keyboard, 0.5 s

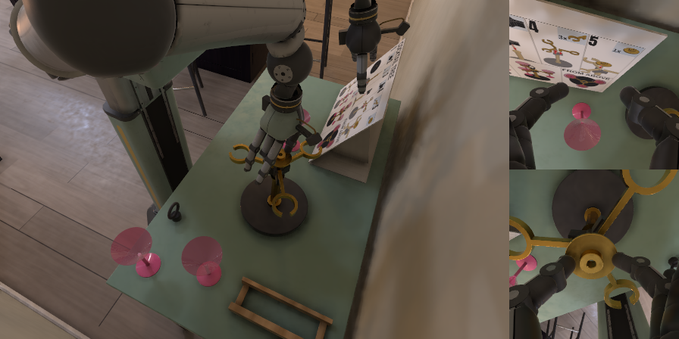R 64 513 426, 1 100 -2, -73 -1 -68, 35, tips 0 -28 145, 23 89 140, 0 25 147, -23 80 145. L 284 458 630, 25 95 -16, -28 -9 -95, 50, tips 0 35 145, 23 -99 132, 0 -33 146, -23 -102 129. Base. Camera 761, 1 80 60, 100 -1 0

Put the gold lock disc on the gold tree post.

R> a1 f3 k1 x15 L> x1
